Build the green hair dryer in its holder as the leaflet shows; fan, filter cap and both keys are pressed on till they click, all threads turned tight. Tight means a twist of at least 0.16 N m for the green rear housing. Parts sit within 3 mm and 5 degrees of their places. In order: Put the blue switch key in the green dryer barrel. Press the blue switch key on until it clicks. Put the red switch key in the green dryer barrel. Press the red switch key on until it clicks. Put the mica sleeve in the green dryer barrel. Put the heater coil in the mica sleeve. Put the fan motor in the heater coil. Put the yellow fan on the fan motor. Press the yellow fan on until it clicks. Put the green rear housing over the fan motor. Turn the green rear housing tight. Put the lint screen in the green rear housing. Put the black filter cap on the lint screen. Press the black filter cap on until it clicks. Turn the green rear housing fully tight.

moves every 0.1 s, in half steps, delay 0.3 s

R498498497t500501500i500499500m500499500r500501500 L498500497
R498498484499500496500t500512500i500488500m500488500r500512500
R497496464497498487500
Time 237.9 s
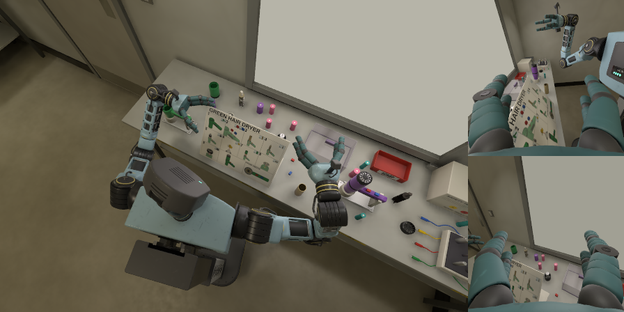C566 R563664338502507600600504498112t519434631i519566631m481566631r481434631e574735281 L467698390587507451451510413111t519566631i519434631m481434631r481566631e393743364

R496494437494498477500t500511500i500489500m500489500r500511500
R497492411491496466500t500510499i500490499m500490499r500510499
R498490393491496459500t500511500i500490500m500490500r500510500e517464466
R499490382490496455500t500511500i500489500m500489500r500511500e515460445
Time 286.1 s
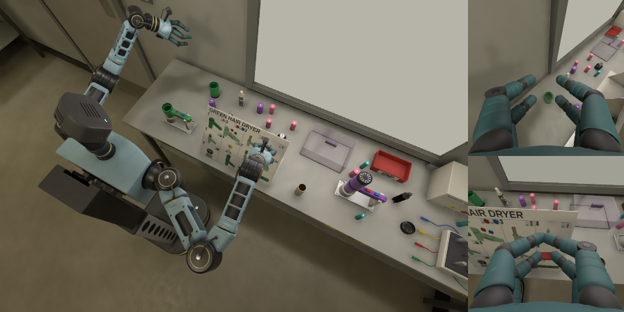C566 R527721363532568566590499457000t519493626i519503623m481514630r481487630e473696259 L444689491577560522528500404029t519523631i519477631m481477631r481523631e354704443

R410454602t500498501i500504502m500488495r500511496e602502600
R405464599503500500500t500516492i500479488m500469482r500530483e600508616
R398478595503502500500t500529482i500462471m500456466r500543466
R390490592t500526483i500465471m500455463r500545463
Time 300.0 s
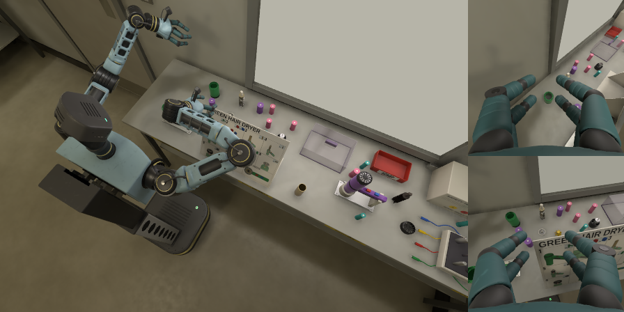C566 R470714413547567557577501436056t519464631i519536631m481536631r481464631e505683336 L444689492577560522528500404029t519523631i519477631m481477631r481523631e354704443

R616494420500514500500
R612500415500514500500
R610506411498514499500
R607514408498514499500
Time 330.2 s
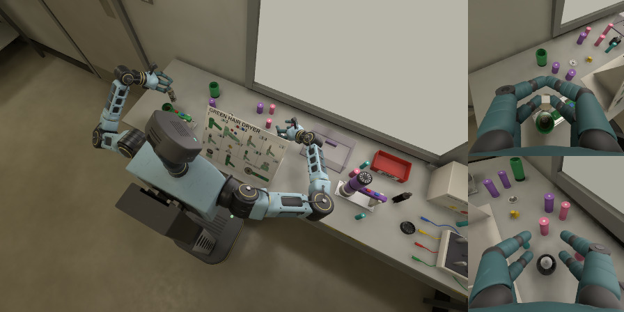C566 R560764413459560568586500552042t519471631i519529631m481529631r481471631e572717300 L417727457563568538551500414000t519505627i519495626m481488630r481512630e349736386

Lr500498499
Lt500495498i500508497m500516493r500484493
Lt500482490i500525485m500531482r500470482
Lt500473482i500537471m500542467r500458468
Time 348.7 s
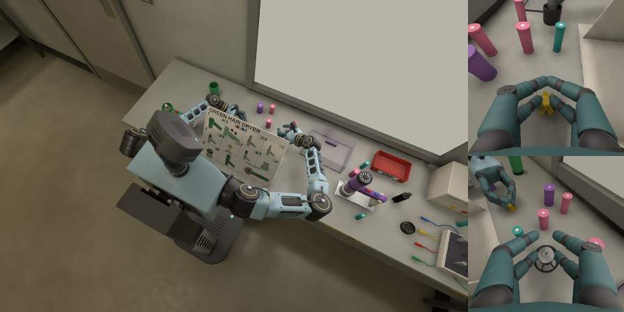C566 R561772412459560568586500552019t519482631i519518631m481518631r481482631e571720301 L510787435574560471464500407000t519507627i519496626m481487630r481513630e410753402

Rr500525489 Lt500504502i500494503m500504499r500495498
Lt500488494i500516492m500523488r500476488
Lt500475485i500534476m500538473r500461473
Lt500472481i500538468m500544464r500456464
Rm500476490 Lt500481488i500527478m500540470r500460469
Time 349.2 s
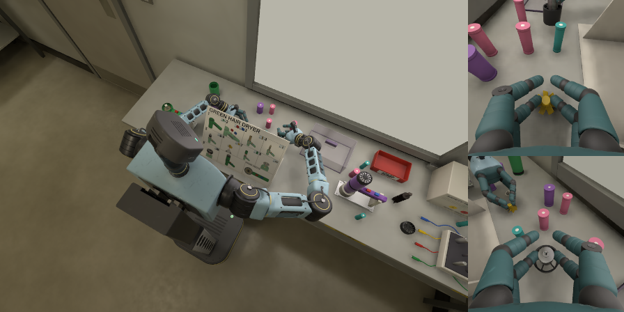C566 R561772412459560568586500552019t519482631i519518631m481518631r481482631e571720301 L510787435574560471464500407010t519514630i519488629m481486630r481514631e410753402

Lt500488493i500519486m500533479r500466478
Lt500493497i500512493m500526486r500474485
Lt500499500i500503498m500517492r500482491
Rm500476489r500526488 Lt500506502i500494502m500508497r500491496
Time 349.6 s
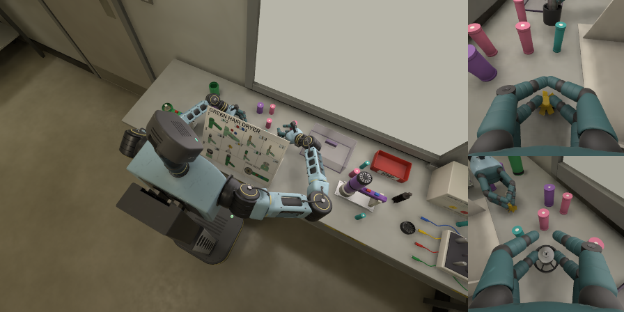C566 R561772412459560568586500552019t519482631i519518631m481518631r481482631e571720301 L510787435574560471464500407000t519506626i519497625m481488630r481513630e410753402

Lt500510503i500488504m500502499r500498499
Li500489504
Lt500496499i500504498m500515494r500485493
Lt500480490i500527484m500533481r500467480
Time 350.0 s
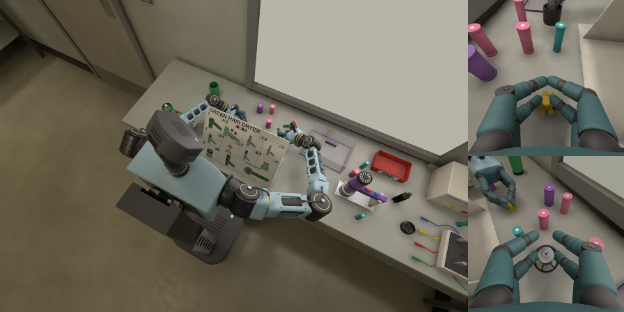C566 R561772412459560568586500552019t519482631i519518631m481518631r481482631e571720301 L510787435574560471464500407000t519510627i519494626m481487630r481514630e410753402

Rm500475489 Lt500469480i500540467m500544464r500456463
Lt500477485i500531474m500542465r500457465
Rr500527488 Lt500484491i500522484m500536474r500462474
Lt500490495i500514491m500530482r500469482
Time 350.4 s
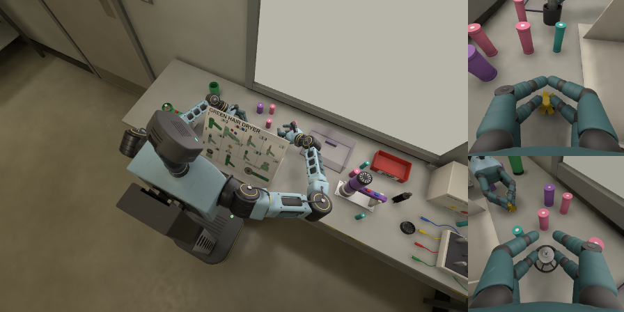C566 R561772412459560568586500552019t519482631i519518631m481518631r481482631e571720301 L510787435574560471464500407000t519507626i519497624m481488630r481513630e410753402

Lt500496498i500506496m500522488r500477488
Lt500502501i500498501m500513494r500486494
Rr500527487 Lt500509504i500489505m500504499r500495499
Rm500474488 Lt500510504i500487505m500502499r500497499
Lt500505502i500492503m500504498r500495498
Lt500487494i500517491m500525487r500475487
Lt500473484i500536475m500540472r500460471
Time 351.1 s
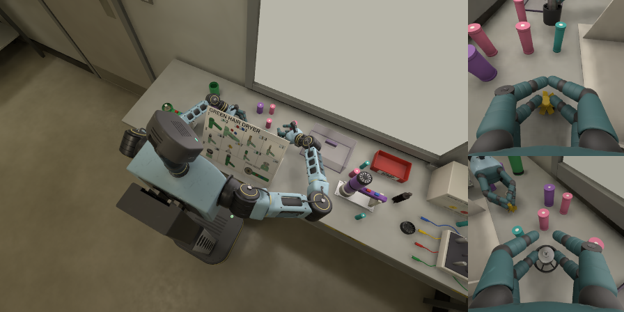C566 R561772412459560568586500552019t519482631i519518631m481518631r481482631e571720301 L510787435574560471464500407000t519510628i519495625m481487630r481514630e410753402

Lt500471481i500538469m500544464r500456464
Rr500528487 Lt500479486i500528476m500542466r500457465
Lt500485491i500521484m500536474r500463473
Lt500491495i500514491m500530482r500469481
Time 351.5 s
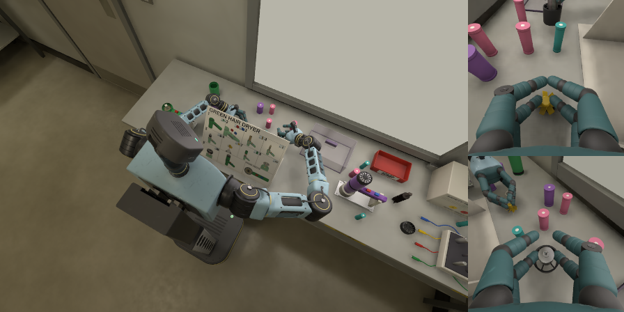C566 R561772412459560568586500552019t519482631i519518631m481518631r481482631e571720301 L510787435574560471464500407000t519507626i519497624m481488630r481513630e410753402

Rm500473488 Lt500497498i500506496m500522488r500477488
Lt500503501i500497501m500513494r500486494
Lt500508504i500488505m500504499r500495498
Rr500528486 Lt500509504i500486505m500502499r500498499
Rm500473487 Lt500503502i500494503m500507498r500493497
Lt500486493i500518490m500526486r500473486
Lt500472484i500537474m500541470r500459470
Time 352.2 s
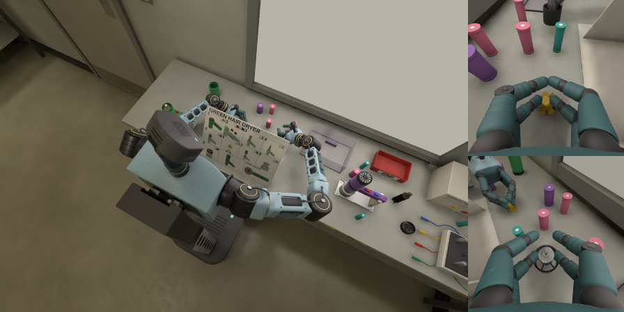C566 R561772412459560568586500552019t519482631i519518631m481518631r481482631e571720301 L510787435574560471464500407000t519511627i519495625m481487630r481513630e410753402

Lt500472482i500537470m500544464r500456464
Rr500529486 Lt500481487i500527478m500542466r500459466
Rm500472487 Lt500486492i500519486m500536475r500464475
Lt500492496i500512493m500529483r500471483
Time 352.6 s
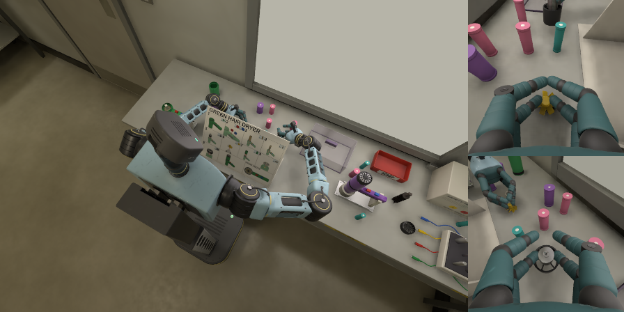C566 R561772412459560568586500552019t519482631i519518631m481518631r481482631e571720301 L510787435574560471464500407000t519507626i519497624m481487630r481512630e410753402

Lt500498499i500504498m500521490r500479490
Lt500504502i500495502m500512495r500488495
Lt500510504i500486505m500502499r500498499
Li500486505
Rm500472486r500529485 Lt500501501i500496502m500509497r500491497
Lt500483492i500521488m500528484r500472484
Lt500471482i500538471m500542468r500458468
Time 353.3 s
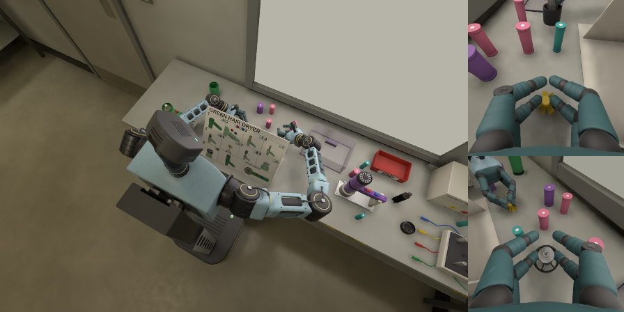C566 R561772412459560568586500552019t519482631i519518631m481518631r481482631e571720301 L510787435574560471464500407006t519514629i519491626m481486631r481514631e410753402

Rm500471486 Lt500473482i500537470m500544464r500456464
Lt500481487i500527479m500541467r500458467
Rr500530485 Lt500487492i500519487m500536475r500464475
Lt500492496i500512493m500529483r500471483
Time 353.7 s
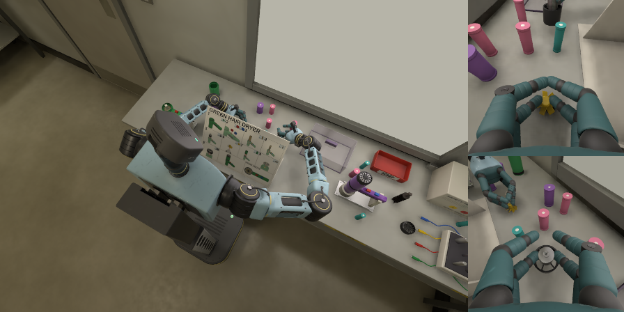C566 R561772412459560568586500552019t519482631i519518631m481518631r481482631e571720301 L510787435574560471464500407000t519507626i519498622m481488630r481512630e410753402

Lt500498499i500504498m500521489r500479489
Lt500504502i500495503m500512495r500488495
Lt500510504i500486506m500502499r500498499
L497488498
L497466498t500500501i500498501m500511496r500489496
R495486503m500470485 L498436499t500482491i500523486m500530483r500470483
R488462509500498500500 L497406500t500470481i500539469m500543466r500457466
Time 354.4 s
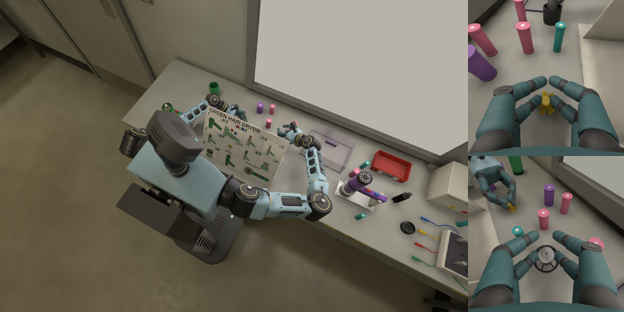C566 R561772412459560568586500552019t519482631i519518631m481518631r481482631e571720301 L510787435574560471464500407006t519514629i519491626m481486630r481514630e410753402

R481432518500494500500 L497384500t500474482i500535471m500543464r500456464
R473402527500492500500 L497370500t500482488i500526480m500541468r500459468e503474528
R468382534500490500500e507466533 L497366498t500487493i500518488m500535476r500465476e511470529
R463368537500490500500r500531484 L497364498t500493496i500511493m500528483r500472483e517466531
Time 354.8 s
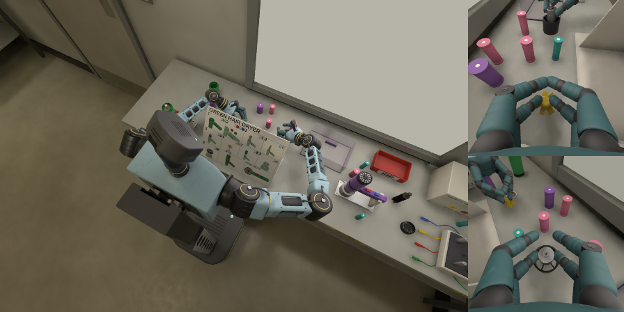C566 R560769413458560568585500552019t519482631i519518631m481518631r481482631e571719301 L510776435574561471464500407000t519507626i519498623m481488630r481512630e409752404

R458364533501488498500 L497364498t500499500i500503499m500520490r500480490e518458535
R451364530501488498500 L498364499t500505502i500494503m500511495r500489495e523454536
R443368521500488500500 L498364499t500510504i500486506m500502499r500498499e526448535
R432372512500488500500m500469485 L498364499e530444536
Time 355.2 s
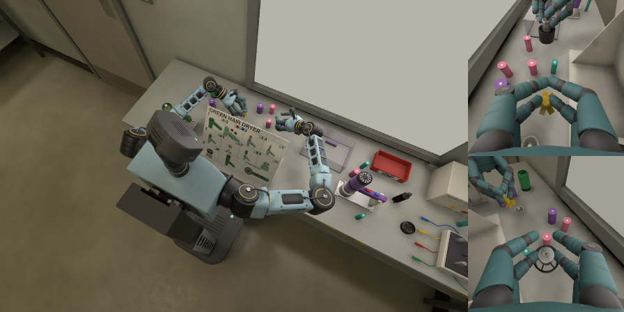C566 R555750418454560566582500557019t519482631i519518631m481518631r481482631e572714305 L510754435574561471464500407000t519508626i519498623m481487630r481512630e410748408

R422378499500488500500 L497362498t500493497i500508496m500521490r500479490e531438535
R412384489500486500500m500469484 L497364498t500477487i500531479m500537475r500463475e535434533
R404392480500486500500 L497364498t500470481i500539468m500544464r500456464
R397398473500488500500 L497364498t500479486i500529475
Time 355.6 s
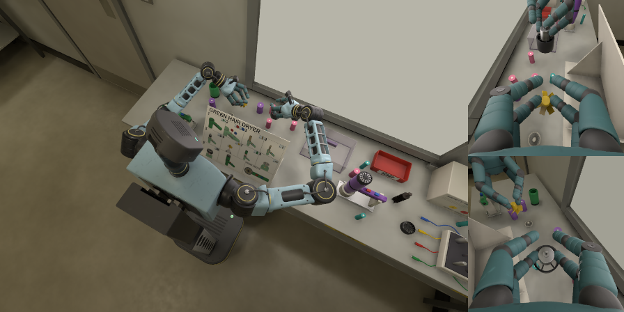C566 R546728422450560562578500562019t519482631i519518631m481518631r481482631e573708311 L510732435574561471464500407013t519516630i519487628m481486630r481514630e413739414

R397404470500488500500 L497366498t500485491i500521484m500538473r500462472
R398408468502488501500 L497370498t500490495i500514491m500531480r500468480
R408418471502488501500 L497386498t500496498i500506496m500524487r500476487
R426436475 L498410499t500502501i500498501m500515493r500484493
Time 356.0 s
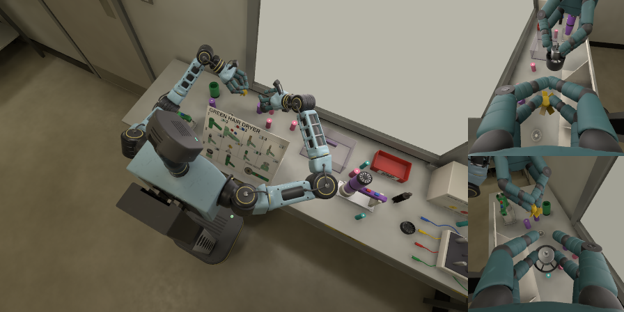C566 R530711420446561559574500567019t519482631i519518631m481518631r481482631e572702315 L510710435574561471464500407000t519507626i519498622m481488630r481512630e419728420

R448456482500494500500r500532484 L500440497t500508504i500489505m500506498r500494498
Rm500468484 L498466499t500510504i500486506m500502499r500498499
Lt500502501i500496502m500511496r500489496
Lt500484492i500520488m500530483r500470483
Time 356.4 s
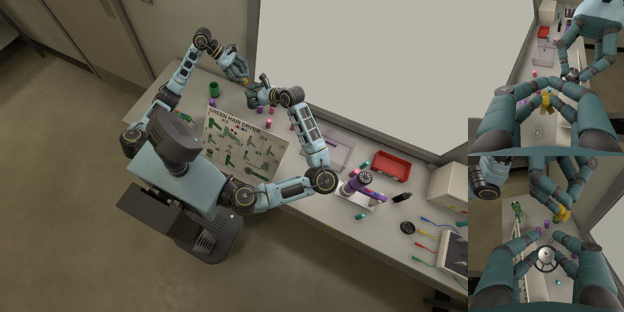C566 R516698415443560556570500571019t519482631i519518631m481518631r481482631e572697319 L510692435574561471463500407000t519509627i519496623m481487630r481513630e423715423

R497498498r500532483 Lt500471482i500538471m500543467r500457466
Rm500468483 Lt500474483i500535472m500543464r500456464
L497500498t500482489i500525481m500540469r500459468
Lt500487493i500517488m500534477r500465476 B499502500
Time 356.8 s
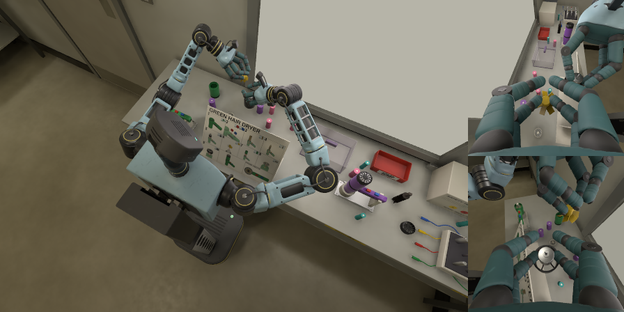C566 R514696415443560555569500572019t519482631i519518631m481518631r481482631e571696320 L510689435574560471464500407000t519508626i519496624m481487630r481513630e424711423

Lt500493497i500510494m500527484r500472484 B498510500
Lt500499499i500501499m500519490r500481490 B495522500
Lt500505503i500493504m500510496r500490496 B492534500
Lt500510504i500485506m500502499r500498499 B489545501
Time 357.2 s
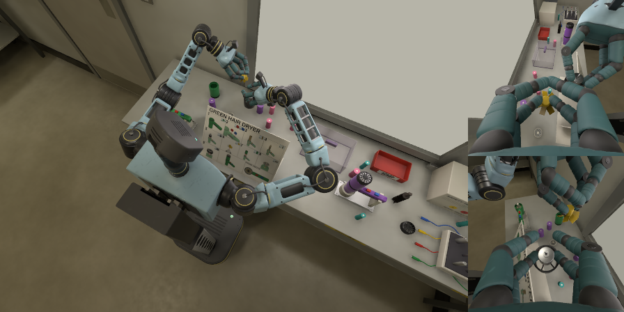C566 R513696415442560555569500572019t519482631i519518631m481518631r481482631e571696320 L510689435574561471464500407000t519507626i519498623m481488630r481512630e424712423

B487554501
Lt500496498i500505497m500517492r500483492 B485560501
Rm500467483r500533483 Lt500479488i500529482m500534478r500465478 B485562500
Lt500469480i500541467m500544464r500456463 B485562500
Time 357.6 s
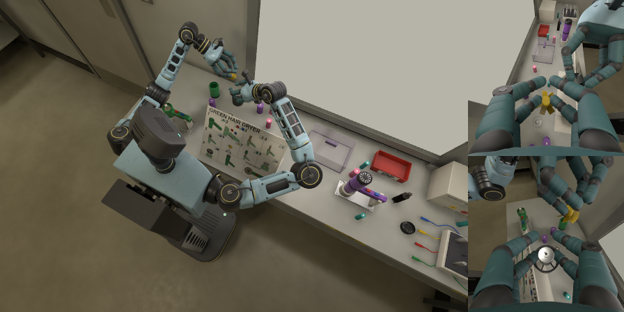C566 R498696419442560555569500572019t519482631i519518631m481518631r481482631e558696324 L494689439574560471464500407008t519514629i519490627m481486630r481514631e411712427

Lt500477485i500531475r500457464 B486560501
Lt500483489i500523482m500539470r500461470 B486556501
Rr500533482 Lt500489494i500515490m500533479r500467479 B488548501
Rm500467482 Lt500495497i500507495m500526486r500474485 B491538500
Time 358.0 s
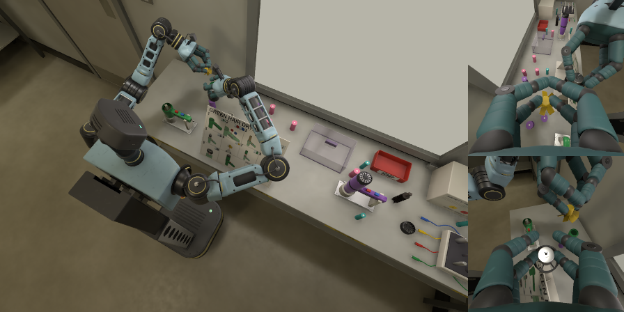C566 R471696426442560555569500572019t519482631i519518631m481518631r481482631e532696331 L467689446574560471464500407000t519507626i519498622m481488630r481512630e385712434

Lt500500501i500499501m500517492r500483492 B494526500
Lt500506503i500490504m500508497r500492497 B497514500
Lt500510504i500485506m500502499r500498499
Li500487505
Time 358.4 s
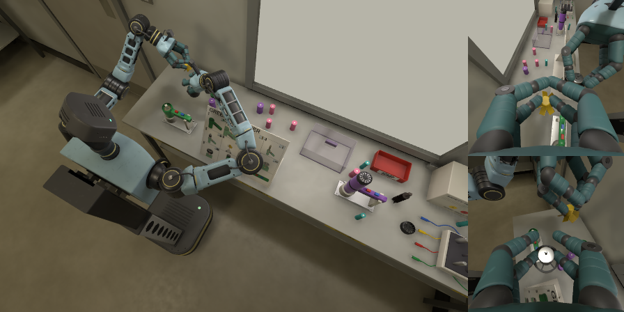C566 R451696432443561555569500572019t519482631i519518631m481518631r481482631e512696337 L447689452575560471464500407000t519508626i519498622m481487630r481513630e364712439

Lt500491496i500512494m500523489r500477489
Lt500475485i500533477m500538473r500461473
Lt500470481i500540468m500544464r500456464
Rm500466482 Lt500480486i500528476
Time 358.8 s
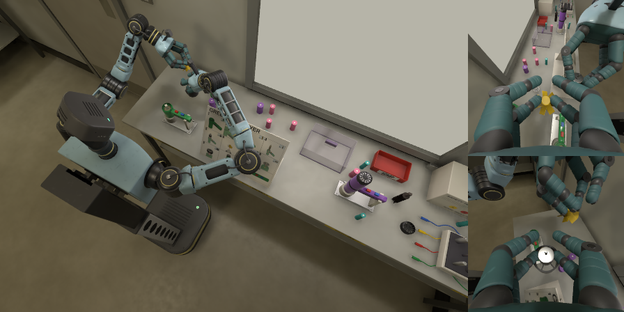C566 R451697432442560555569500572019t519482631i519518631m481518631r481482631e508696338 L447690452574561471464500407015t519517630i519485628m481486630r481514630e361712440

Rr500534482 Lt500486491i500520485m500538473r500463472
Lt500491495i500513492m500531481r500469480
Lt500497499i500505498m500523488r500477488
Lt500503502i500496503m500515494r500485494
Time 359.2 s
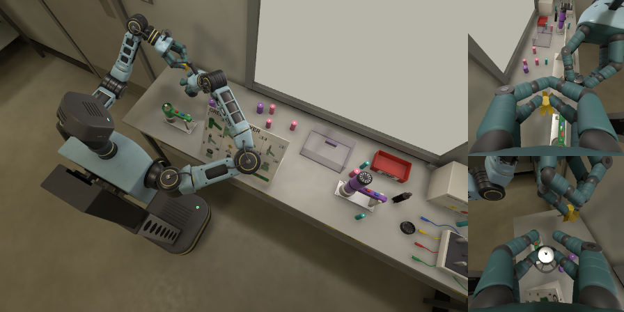C566 R450696432442560555569500572019t519482631i519518631m481518631r481482631e508696338 L446689452574560471464500407000t519507625i519498622m481488630r481512630e361712440

Lt500509504i500488505m500505498r500495498
Rm500466481r500534481 Lt500510504i500485506m500502499r500498499
Lt500500501i500499501m500513495r500487495
Lt500482491i500522486m500531481r500469481
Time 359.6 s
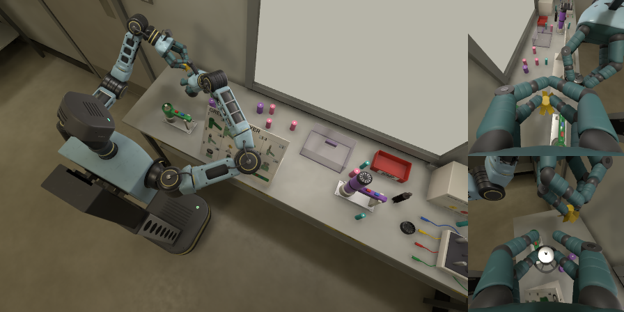C566 R450696432442560555569500572019t519482631i519518631m481518631r481482631e508696338 L446689452574560471464500407000t519510627i519496624m481487630r481513630e361712440

Lt500470480i500539468m500544464r500456464
Lt500475482i500534472r500456463
Lt500482488i500525481m500541468r500459467
Lt500487493i500517489m500535476r500465476
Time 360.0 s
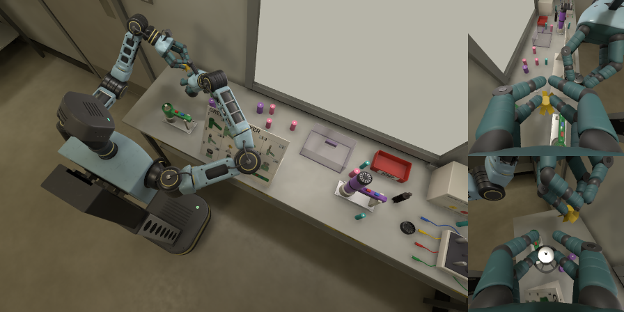C566 R450696432442560555569500572019t519482631i519518631m481518631r481482631e508696338 L446689452574560471464500407000t519507626i519497623m481487630r481513630e361712440

Lt500493497i500509495m500528484r500472484
Lt500499500i500502500m500520490r500480490
Lt500505503i500493504m500511496r500489496
Rm500465481r500535481 Lt500510504i500485506m500502499r500498499
Lm500502499
Lt500494497i500506497m500519491r500481491
Lt500477487i500529480m500536476r500464476
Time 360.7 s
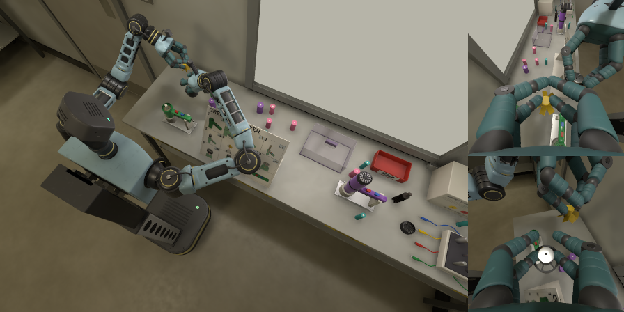C566 R450696432442560555569500572019t519482631i519518631m481518631r481482631e508696338 L446689452574560471464500407000t519511628i519495624m481487630r481513631e361712440

Lt500469480i500540468m500544464r500456463
Rm500465480r500535480 Lt500479485i500530475
Lt500485491i500521485m500537473r500462473
Lt500491495i500513492m500531481r500469481
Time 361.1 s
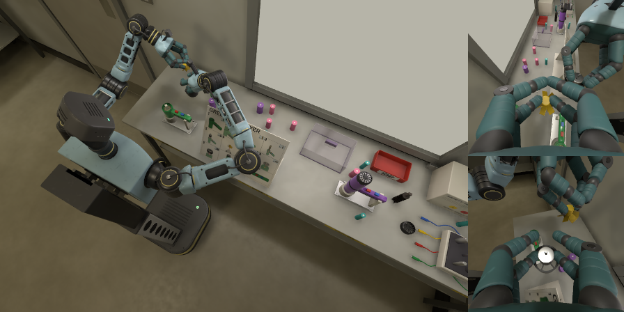C566 R450696432442560555569500572019t519482631i519518631m481518631r481482631e508696338 L446689452574560471464500407000t519507626i519497623m481488630r481513630e361712440

Lt500497499i500505498m500523488r500477488
Lt500503502i500497502m500515494r500485494
Lt500509504i500488505m500505498r500495498
Lt500510504i500486506m500502499r500498499
Lt500500501i500499501m500513494r500487494
Lt500482491i500522486m500531481r500468481
Lt500470480i500539468m500544464r500456464
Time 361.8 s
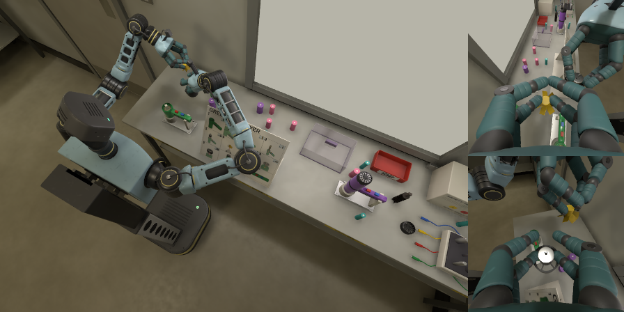C566 R450696432442560555569500572019t519482631i519518631m481518631r481482631e508696338 L446689452574560471464500407000t519511628i519495624m481487630r481513630e361712440

Rr500536480 Lt500475482i500533472
Lt500482488i500524481m500540469r500460468
Rm500464480 Lt500487493i500516490m500534477r500466477
Lt500493497i500509496m500527485r500473485
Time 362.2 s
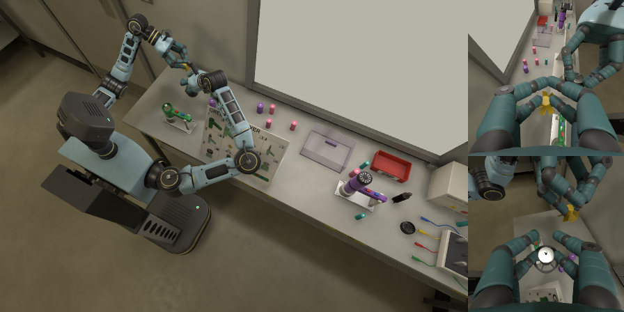C566 R450696432442560555569500572019t519482631i519518631m481518631r481482631e508696338 L446689452574560471464500407000t519507626i519498622m481487630r481512630e361712440

Lt500499500i500501500m500519491r500481491
Lt500505503i500493504m500510496r500490496
Rm500464479r500536479 Lt500510504i500485506m500502499r500498499
Lm500502499
Lt500498499i500501500m500513495r500487495
Lt500481490i500526485m500531482r500468482
Lt500469480i500541468m500544465r500456465
